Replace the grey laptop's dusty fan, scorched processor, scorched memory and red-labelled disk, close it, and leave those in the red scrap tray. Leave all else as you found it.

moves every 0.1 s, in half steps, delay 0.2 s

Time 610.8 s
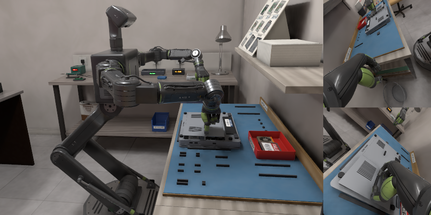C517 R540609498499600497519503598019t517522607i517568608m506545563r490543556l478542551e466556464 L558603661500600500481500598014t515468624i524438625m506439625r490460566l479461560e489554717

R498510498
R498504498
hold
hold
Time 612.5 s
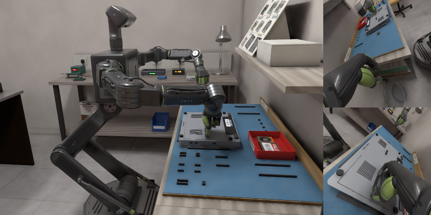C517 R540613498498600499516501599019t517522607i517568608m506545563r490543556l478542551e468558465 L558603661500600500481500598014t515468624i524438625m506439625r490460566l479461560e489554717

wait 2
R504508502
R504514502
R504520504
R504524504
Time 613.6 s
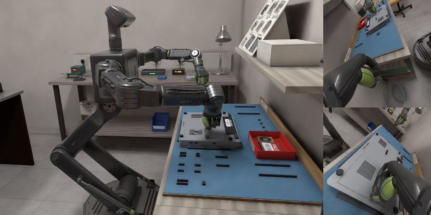C517 R541613498499600499516501599020t518522606i517568607m506545563r490543556l478542551e469558465 L558602661500600500481501598014t515468624i524438625m506439625r490460566l479461560e489554717

R504502504t500504499i501496499
R504502504500500500500t500499500i500501500
R502502504t499496500i499503500
Rt498495500i499505500
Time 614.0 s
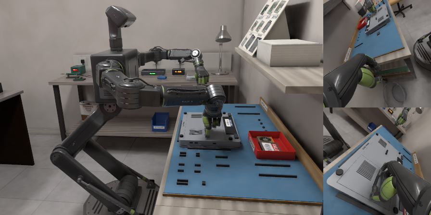C517 R541613498498600499515502599020t519521607i518568607m506545563r490543556l478542551e469558465 L558603661500600500480500598014t515468624i524438625m506439625r490460566l479461560e489554717

Rt497494500i499509500m500499505r500498504l500498504
Rt496496500i498509500m500498507l500499503
Rt496496500i499508500m500499509r500498507l501498506
Ri499505501m500500506r500500504l501499503
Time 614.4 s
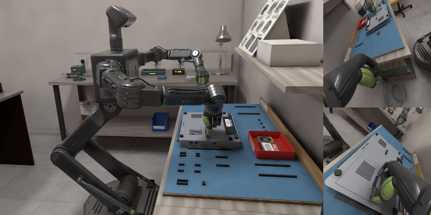C517 R541613499498600499515502599028t518517607i517574607m506544565r490542558l478541553e469558465 L558603662500600500480500598014t515468624i524438625m506439625r490460566l479461560e489554717

Rt498499500m500501505r500499506l501499505
Rt501507499i501493499m500500501r500499502l500500502
Rt502513497i502487497m500500497r500500499l500501499
Rt502517496i502483495r500500497l501500497
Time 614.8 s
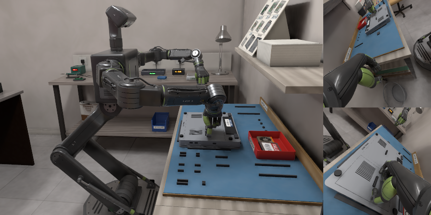C517 R541613499499600499515502599030t515516607i516579607m506543574r490540565l479539558e469558465 L558603661500600500481500598014t515468624i524438625m506439625r490460566l479461560e489554717

R498498500i502489497l501500498 L498494500t500507500i500494500m500494500
R498484504t501507499i500497500m500500501r500499500l501500500 L498478500t500518500i500482500m500482500
R498468504t500498502i499505503m500500503r500500502l500500502 L498462502t500529500i500471500m500471500
R496450504t500492502i498510504m500500504r500501503l500499502 L498454502t500535500i500465500m500464500
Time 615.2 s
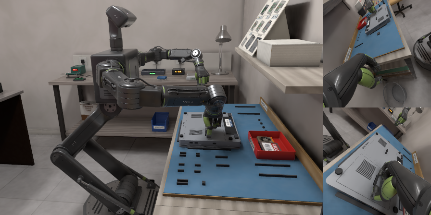C517 R541613498498600498516502599019t516523606i517569605m506543570r490540562l479539556e469558465 L558602661500600500481500598021t515471624i524435625m506435625r490460566l479461560e489554717

R496440504t501495500i499509502r500500502l500500502e500474498 L498458502t501529498m500472499
R498436502t499490508i498514513r500500502l500500502 L498474500i500487498m500484499
R500436500t500486515i499522517 Li500495499
R498448500t499474515i500523513 Lt500502500
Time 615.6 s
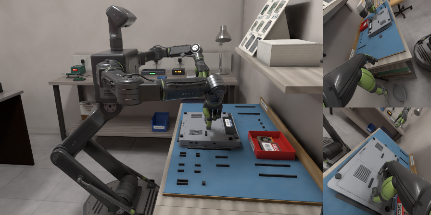C517 R541603499499600499515502599028t516517608i516577609m506543574r490540565l479539558e469555465 L558593662500600500481500598096t515509624i524398625m506397625r490460566l479461560e489553717

R498460500t500477507
R498478500i501507499
Rt500494499
R498498500
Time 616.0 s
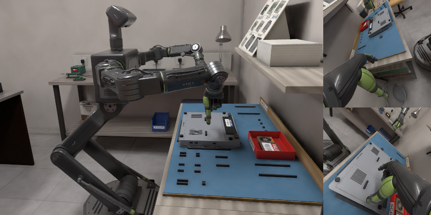C517 R541593499499600499515501599067t515491624i515603625m506543574r490540566l479539559e469551465 L558593661500600500481500598096t515513623i524394624m506394625r490460566l479461560e489553717

hold
hold
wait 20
R484492495
R465486493
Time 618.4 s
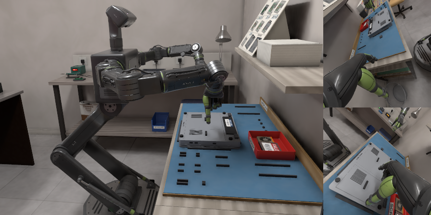C517 R541593499498600499515501599072t515488623i515605624m506543574r490540566l479539559e469551465 L558593661500600500481500598096t515512623i524394624m506394625r490460566l479461560e489553717

R443476486
R428468481
R420466480
R418466480
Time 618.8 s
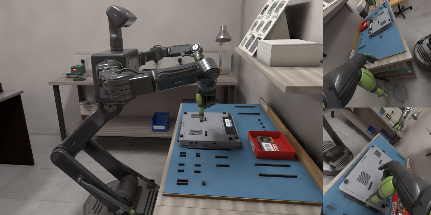C517 R530588496499600499516501599072t515488623i516605624m506543574r490540566l479539559e458551461 L558593661500600500481500598096t515512623i524394624m506394625r490460566l479461560e489553717

R418468480
R426470481
R443476486
R461482491
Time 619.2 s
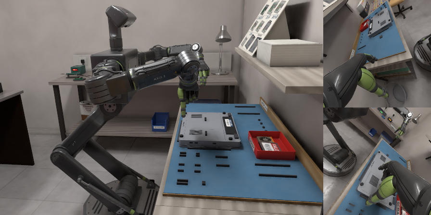C517 R515582493499600499516501599072t515488623i516605624m506543574r490540566l479539559e446551459 L558593661500600500481500598096t515512623i524394624m506394625r490460566l479461560e489553717

R480490496
hold
hold
hold
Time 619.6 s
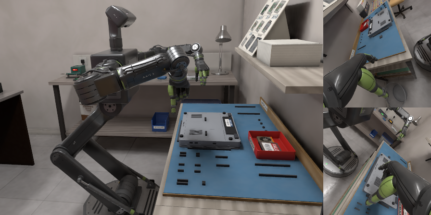C517 R507579491499600499515501599072t515488623i516605624m506543574r490540566l479539559e438551458 L558593661500600500481500598096t515512623i524394624m506394625r490460566l479461560e489553717

L498498500
hold
hold
hold
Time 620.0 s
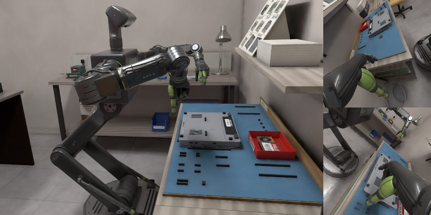C517 R508579491498600499515501599072t515488623i516605624m506543574r490540566l479539559e438551458 L558593661500600500481500598096t515512623i524394624m506394625r490460566l479461560e489553717

hold
hold
hold
hold
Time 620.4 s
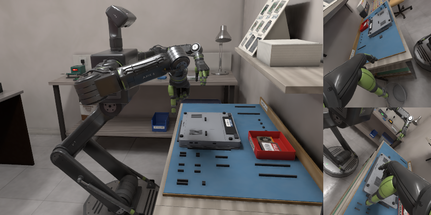C517 R508579491498600499515501599072t515488623i516605624m506543574r490540566l479539559e438551458 L558593661500600500481500598096t515512623i524394624m506394625r490460566l479461560e489553717

done
